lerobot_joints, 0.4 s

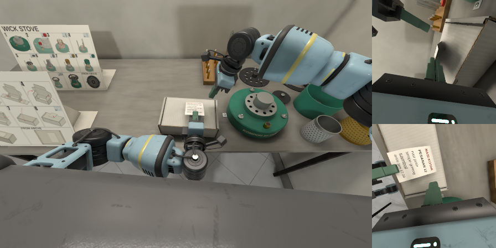R joints 114 24 -91 79 96 -75 -35, 580 -68 143, 0 26 -97, 100 -1 0, 0. L joints 77 13 -94 113 -30 -102 -3, 487 -5 120, 98 3 -21, -21 1 -98, 0. Torso joints 403. Base. Head 5 58. Camera 184 6 534, 53 4 -85, 8 -100 0
{"right_j1.pos": 114.0, "right_j2.pos": 23.7, "right_j3.pos": -90.9, "right_j4.pos": 79.2, "right_j5.pos": 96.3, "right_j6.pos": -74.9, "right_j7.pos": -35.1, "right_grip.pos": 0, "left_j1.pos": 76.8, "left_j2.pos": 12.8, "left_j3.pos": -93.6, "left_j4.pos": 113.3, "left_j5.pos": -29.7, "left_j6.pos": -102.4, "left_j7.pos": -2.6, "left_grip.pos": 0, "t1.pos": 403.3, "forward.pos": 0.0, "left.pos": 0.0, "turn_left.pos": 0.0, "pan.pos": 4.8, "tilt.pos": 57.8}

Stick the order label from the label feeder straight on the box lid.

{"right_j1.pos": 112.0, "right_j2.pos": 17.8, "right_j3.pos": -91.2, "right_j4.pos": 76.0, "right_j5.pos": 94.0, "right_j6.pos": -73.3, "right_j7.pos": -32.5, "right_grip.pos": 0, "left_j1.pos": 75.0, "left_j2.pos": 12.9, "left_j3.pos": -94.9, "left_j4.pos": 111.2, "left_j5.pos": -31.5, "left_j6.pos": -101.0, "left_j7.pos": -0.7, "left_grip.pos": 0, "t1.pos": 403.3, "forward.pos": 0.0, "left.pos": -0.1, "turn_left.pos": 0.0, "pan.pos": 4.8, "tilt.pos": 57.8}
